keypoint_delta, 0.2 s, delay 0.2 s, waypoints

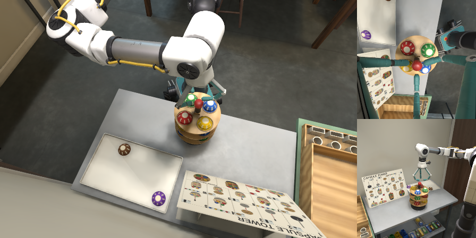R 50 610 344, 0 100 0, 66 0 75, 40, tips 0 -26 167, 23 13 167, -22 14 167. Base. Camera 879, -1 91 41, 100 1 0

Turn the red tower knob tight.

R470486499510501498491501502t500500500i500499500m500500500 B500500500
